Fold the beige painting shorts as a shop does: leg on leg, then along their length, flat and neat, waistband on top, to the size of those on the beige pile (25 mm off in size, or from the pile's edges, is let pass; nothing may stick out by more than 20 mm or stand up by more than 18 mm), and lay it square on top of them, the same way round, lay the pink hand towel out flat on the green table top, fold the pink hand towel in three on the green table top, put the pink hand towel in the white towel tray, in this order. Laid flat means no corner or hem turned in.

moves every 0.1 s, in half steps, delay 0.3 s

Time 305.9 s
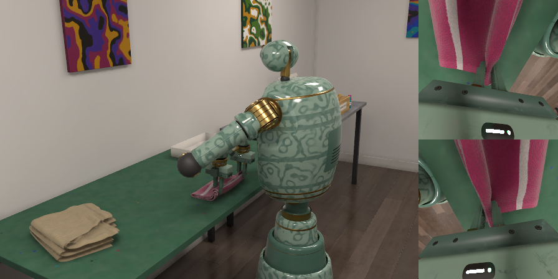C516 R529687728496600503415495552015e576639783 L500685683495600503585506447014e473630614

R489464508503500504500 L488464507503500504500
R484460510503500504500 L484460510503500504500
R481458511502500505500e483476507 L479458512502500505500
R478454514504500506500e483474507 L475454515502500505500
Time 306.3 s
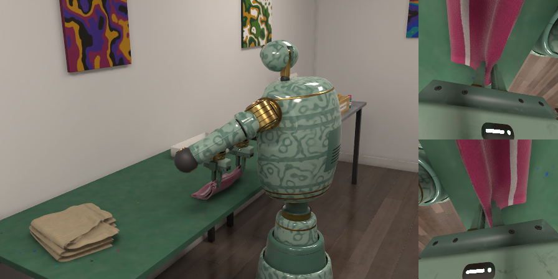C516 R528680729494600504415493552015e572634785 L498678684493600504585508448014e470626616

R474454517505500504500 L474454517504500506500
R470454517505500504500 L471454519504500506500
R468452520504500506500 L468454520504500506500
R465452521505500509500 L465454521505500507500
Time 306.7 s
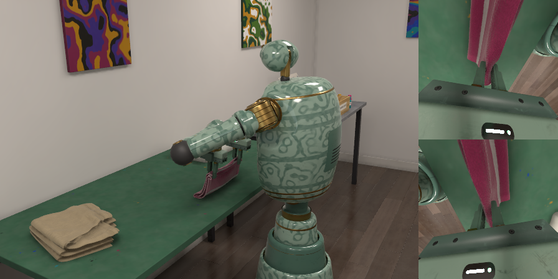C516 R523670732490599507415488552015e568628787 L493668687490599506585512448014e467620618

R465456523505500509500 L465456523505500509500
R459456525506500510500 L459454525506500512500e493480510
R456454528507500512500 L456454528506500512500
R453454529507500512500e488482501 L453456529506500510500
